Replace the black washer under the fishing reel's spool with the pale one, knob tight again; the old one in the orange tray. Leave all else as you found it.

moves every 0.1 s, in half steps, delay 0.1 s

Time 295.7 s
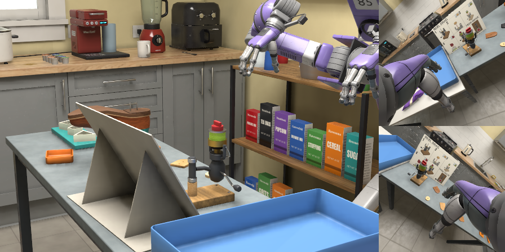C514 R558572696500600500415500447096t515488623i521606624m504606625r487607622e566552779 L610575605500600500585500553096t515512623i521394624m504394625r487393622e691562589

hold
Lm500502500
Li498500500m500519499r500511501
Li496500500m500544485r500542494
Li495500500m501556462r502564467
Lm502543456r503552448
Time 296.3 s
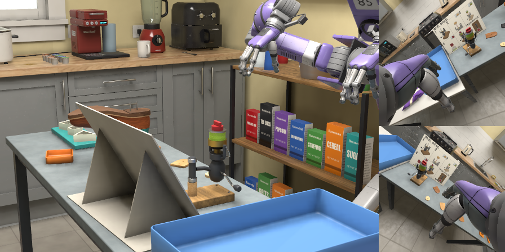C514 R558572696500600500415500447096t515488623i521606624m504606625r487607622e566552779 L610575605500600500585500553086t515512623i518395624m504426618r487421621e691562589

Li498500500m502519468r503525455
Lr501503475
Lm501501494r500500492
Lm500500495r500500496
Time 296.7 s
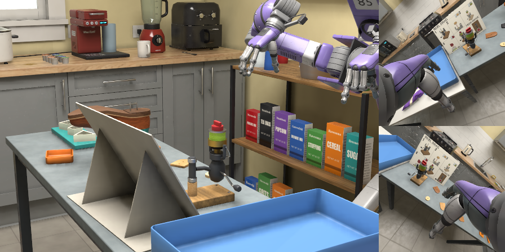C514 R558572696500600500415500447096t515488623i521606624m504606625r487607622e566552779 L610575605500600500585500553071t515512623i516395624m506456579r490460569e691562589

hold
Ri501500500r500489501
Ri502500500m501500500r500458494
Rm502500500r502436467
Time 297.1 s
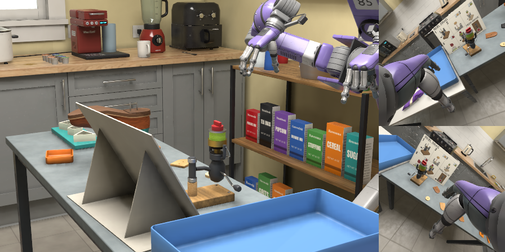C514 R558572696500600500415500447096t515488623i522605624m504606625r487600622e566552779 L610575605500600500585500553072t515512623i516395624m506456574r490460566e691562589

Rm502500500r503448447
Ri501500500r502476456
Rr501496478
Rr500499493
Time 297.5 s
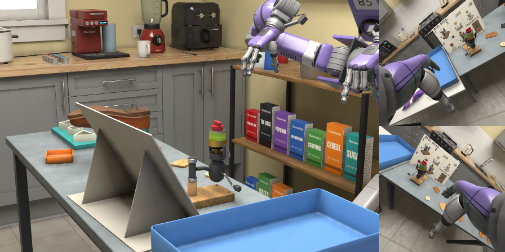C514 R558572696500600500415500447096t515488623i523605624m506606625r490540572e566552779 L610575605500600500585500553072t515512623i516395624m506456574r490460566e691562589

Rr500500495
B500499501
B502496502
B504492504
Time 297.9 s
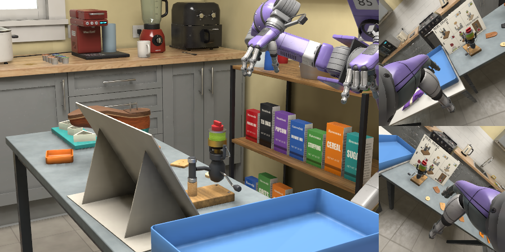C514 R558572696500600500416500446096t515488623i524605624m506606625r490540567e566552779 L610575605500600500584500554072t515512623i516395624m506456574r490460566e691562589

B506489506
B507485507
B509481509
B511478511
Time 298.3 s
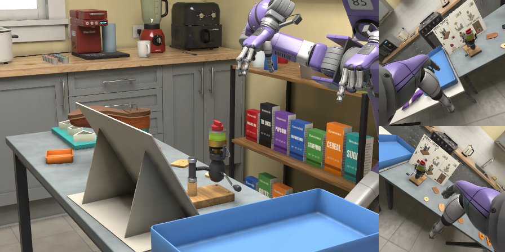C514 R554572697500600500417500445096t515488623i524605624m506606625r490540566e561552779 L607575607500600500583500555072t515512623i516395624m506456574r490460566e688562592

B512476513
B514473514
B515470516
B516467517
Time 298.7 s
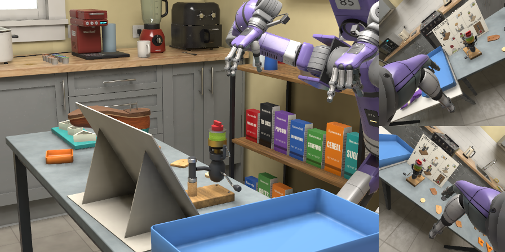C514 R544572698500600500419500441096t515488623i524605624m506606625r490540566e548552781 L601575610500600500581500559072t515512623i516395624m506456574r490460566e683562598

B517466517
B518464518
B518464519
B519463519
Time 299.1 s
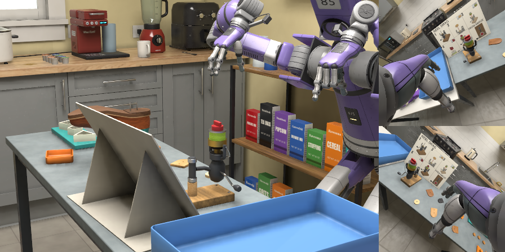C514 R530572700500600500422500437096t515488623i524605624m506606625r490540566e531552782 L592575615500600500578500563072t515512623i516395624m506456574r490460566e675562607

B519463520
B520462520
B519462520
B519462519
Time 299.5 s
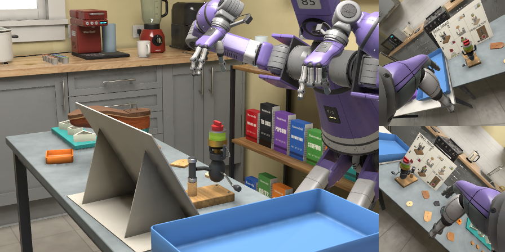C514 R518572700500600500426500433096t515488623i524605624m506606625r490540566e511552782 L584575619500600500574500567072t515512623i516395624m506456574r490460566e666562616

B518464518
B517466518
B516468517
B515470515
